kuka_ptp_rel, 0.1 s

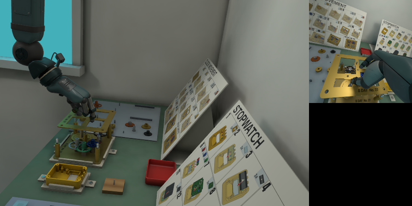R joints 32 54 130 -47 34, 465 -215 905, 33 19 -92, 53 -85 2, 21, tips 16 23 124, 14 73 126, 6 45 63. Torso joints 792. Base. Camera 257 -950 1230, 49 80 -33, 87 -49 10

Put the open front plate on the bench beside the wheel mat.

PTP_REL {A1 -2.30, A2 0.13, A3 -1.84, A4 1.86, A5 -0.01}
GRIP(6.2)
